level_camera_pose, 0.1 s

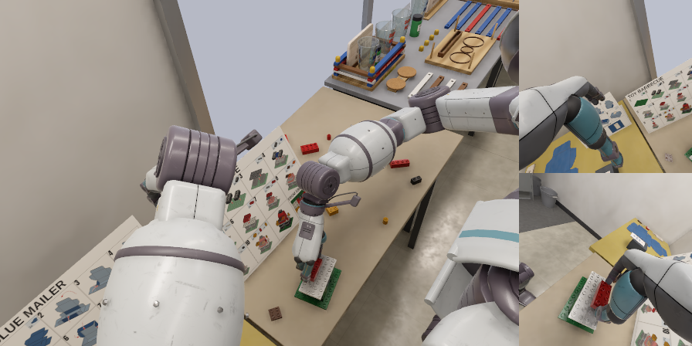R 24 956 514, 2 100 0, -46 1 -89, 37, tips 21 18 153, 21 96 154, 9 55 79. L -194 547 409, -1 100 0, 77 0 -64, 119, tips 22 14 152, 30 -130 154, 6 -130 154. Base. Camera 1052, -9 74 67, 99 12 0
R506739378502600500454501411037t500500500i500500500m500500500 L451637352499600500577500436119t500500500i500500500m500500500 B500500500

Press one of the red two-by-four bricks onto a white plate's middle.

R506740378502600500454501411022t501519497i502480497
